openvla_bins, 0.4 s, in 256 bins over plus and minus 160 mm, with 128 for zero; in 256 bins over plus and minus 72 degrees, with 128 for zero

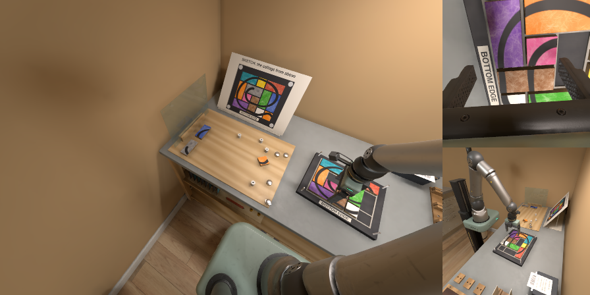R 439 157 631, 0 57 82, 60 -66 46, 99. Base. Camera 690, 0 -57 -82

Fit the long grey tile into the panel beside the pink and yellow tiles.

44 100 146 128 128 127 242 128 128 128
